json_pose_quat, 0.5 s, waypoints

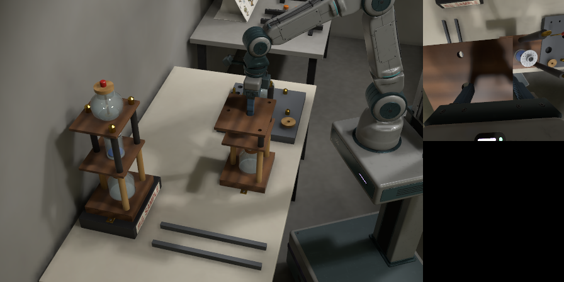R 504 -35 369, 1 0 -100, -51 -86 -1, 78. Base. Camera 944 1205 1325, -18 -75 -64, -97 25 -2
{"arm": {"position": [0.504, -0.035, 0.369], "rotation": [0.002, -0.965, 0.262, -0.004], "gripper": 0.078}, "base": [0.000, 0.000, 0.000]}

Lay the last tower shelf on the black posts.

{"arm": {"position": [0.446, -0.175, 0.398], "rotation": [0.002, -0.965, 0.263, -0.003], "gripper": 0.068}}
